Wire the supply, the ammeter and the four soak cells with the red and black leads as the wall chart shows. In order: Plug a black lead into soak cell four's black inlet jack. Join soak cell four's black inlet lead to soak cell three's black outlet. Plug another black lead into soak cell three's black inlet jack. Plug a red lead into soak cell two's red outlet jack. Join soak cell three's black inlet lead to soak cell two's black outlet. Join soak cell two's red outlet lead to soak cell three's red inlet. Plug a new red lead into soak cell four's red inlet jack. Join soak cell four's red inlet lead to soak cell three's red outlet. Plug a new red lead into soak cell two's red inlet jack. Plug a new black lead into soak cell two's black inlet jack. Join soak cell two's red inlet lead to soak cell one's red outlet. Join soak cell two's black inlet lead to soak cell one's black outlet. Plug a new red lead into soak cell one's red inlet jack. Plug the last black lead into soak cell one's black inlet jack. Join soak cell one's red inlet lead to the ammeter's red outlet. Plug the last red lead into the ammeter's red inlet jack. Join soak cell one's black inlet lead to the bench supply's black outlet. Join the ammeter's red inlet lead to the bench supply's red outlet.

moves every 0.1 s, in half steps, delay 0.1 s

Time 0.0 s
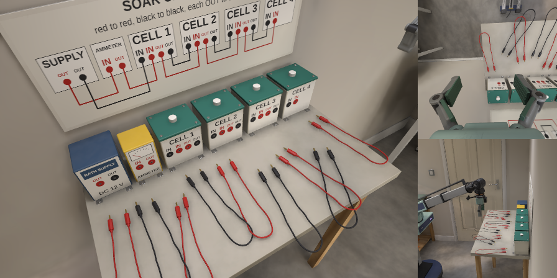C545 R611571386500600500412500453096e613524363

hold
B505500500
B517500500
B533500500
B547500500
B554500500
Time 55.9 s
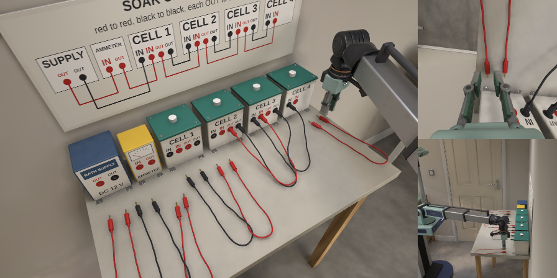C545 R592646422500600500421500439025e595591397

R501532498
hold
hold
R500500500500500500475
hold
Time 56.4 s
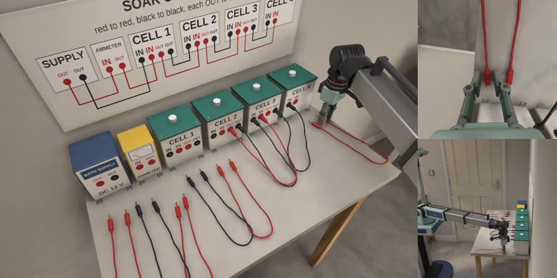C545 R593653422500600500422500437025e595598397

hold
hold
hold
hold
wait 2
R497474501500502500500
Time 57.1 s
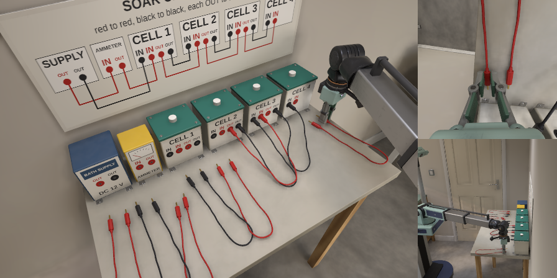C545 R593653422500600500422500437011e595598397

R491448499500506500500
R467428492500512500500
R440430487500518500500
R412446487500522500500
R400464491500524500500
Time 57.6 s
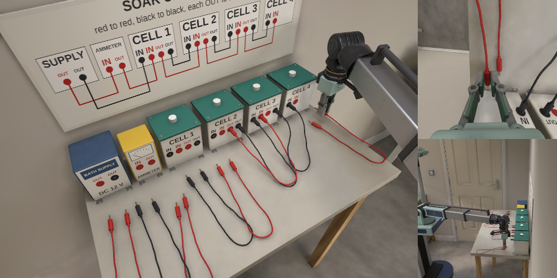C545 R587643420500600500418500443011e591589396

R414484506500518500500
R436496520500512500500
R466500521
hold
hold
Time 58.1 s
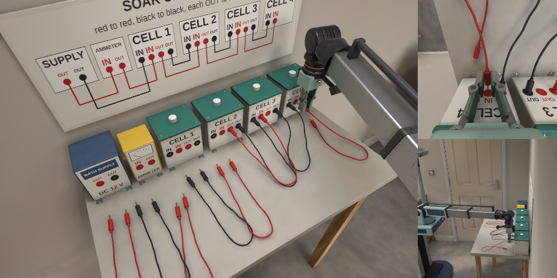C545 R572640422500600500412500452011e577585397

R500500500
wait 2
R499500502
R498500503
R496500507
R494500510
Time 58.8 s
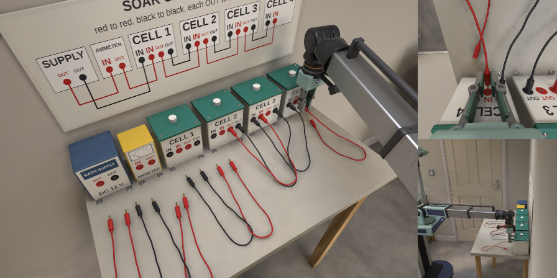C545 R572640423500600500412500452011e577585398

R494500513
R493500515
R493500515
R492500514
R491500515
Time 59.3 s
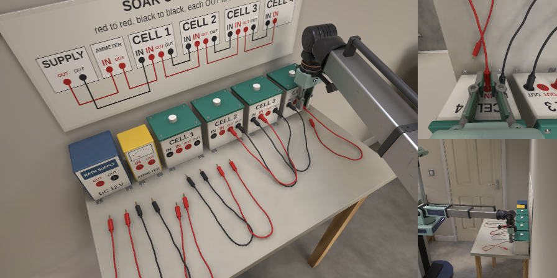C545 R571640425500600500412500452011e575585401

R490500517
R492500516
R491502518
R489502522
R488502523
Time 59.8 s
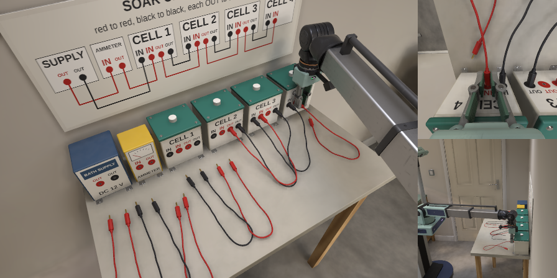C545 R570639427501600499412500452011e574585403

R490502520502502501500
R493502512
R496502507
R498502503
R501502498
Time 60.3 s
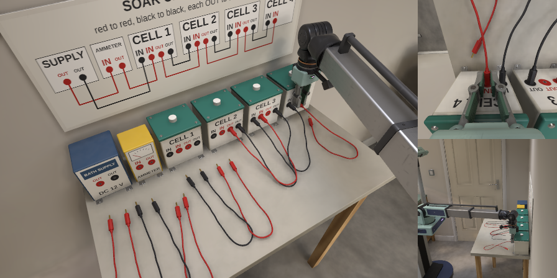C545 R570639427501600499412500453011e574585404

R502502497
hold
hold
R502500497500500500510
R502500497500500500506
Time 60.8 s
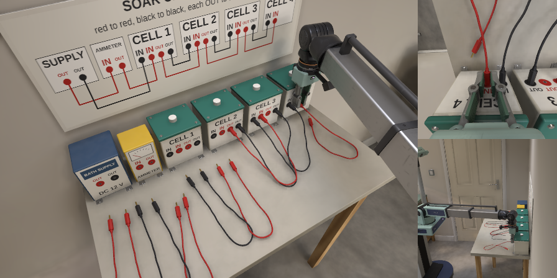C545 R570640427500600500412500453011e574585403

hold
hold
R501494498
R506478490
R510468483500504500504
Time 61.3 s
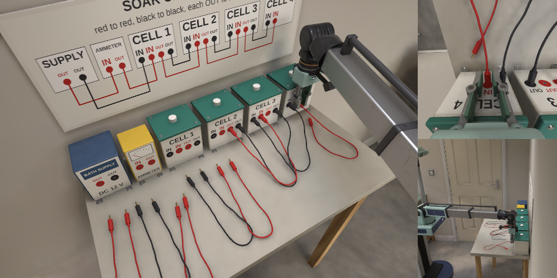C545 R570639427500600500412500453018e575585402

R518468478503518499500
R524476480506532501500
R530488481508542502500
R532492482508544502500
R532496482509546501500
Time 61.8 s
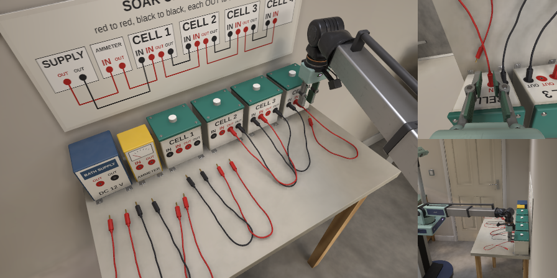C545 R574634423500600503406501466022e578580397

R531498484509546501500
R534500483509546501500
R534500483509546501500
R534498483509544501500
R528498484509538501500
